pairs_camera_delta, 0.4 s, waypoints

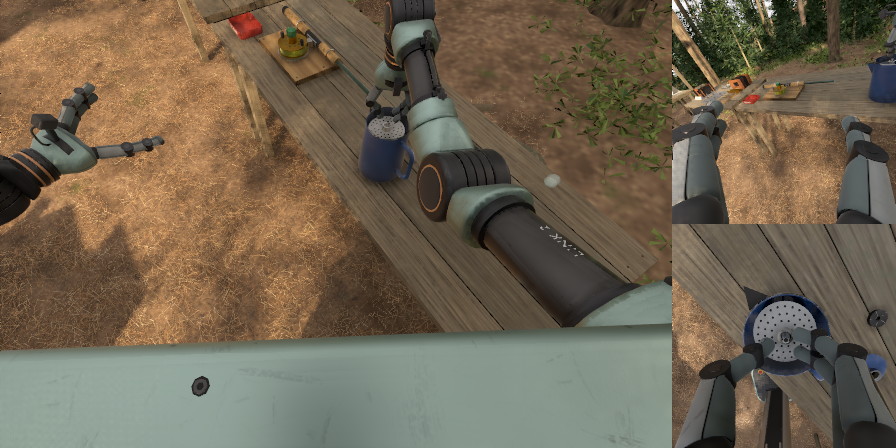R 128 -269 726, 2 36 93, 100 2 -3, 20, tips 0 -19 145, 12 17 146, -12 18 146. L -409 -202 571, 44 -69 57, 81 59 8, 126, tips 0 75 145, 12 -74 147, -12 -74 147. Base. Camera 714, 0 -47 -88

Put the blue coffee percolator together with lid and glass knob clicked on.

R: position x=+0 y=-13 z=-24 rotation rx=-0.1 ry=+0.0 rz=+0.0 grip=+3 thumb thumb_x=+0 thumb_y=-1 thumb_z=+0 index index_x=+0 index_y=+2 index_z=+1 middle middle_x=+0 middle_y=+0 middle_z=+0 | L: position x=+0 y=+0 z=+0 | base forward=+0 left=+0 turn_left=+0.0
